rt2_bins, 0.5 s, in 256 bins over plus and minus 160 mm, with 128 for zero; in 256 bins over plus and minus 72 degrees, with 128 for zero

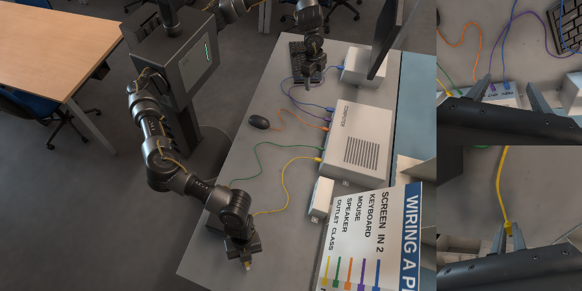R 665 -553 899, 24 -25 -94, 72 69 0, 14. L 584 227 992, 24 -7 -97, 30 95 0, 75. Base. Camera 735 -666 1868, -34 40 -85, 85 52 -10

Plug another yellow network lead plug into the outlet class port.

0 135 217 135 128 128 165 255 128 128 128 128 128 128 82 128 128 128
